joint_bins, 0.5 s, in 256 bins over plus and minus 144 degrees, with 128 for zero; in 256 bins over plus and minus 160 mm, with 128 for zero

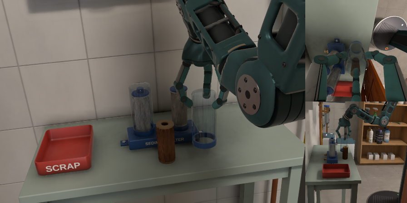R joints -26 16 101 -22 -84 -149, 489 156 149, 0 0 -100, -99 16 0, 52, tips 0 -33 151, 29 17 151, -30 17 151. Torso joints 774. Camera -214 147 454, 90 17 -40, 15 -99 -7

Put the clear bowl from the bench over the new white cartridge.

128 128 128 128 128 128 63 128 128 128 128 128 128 128 128 128 147
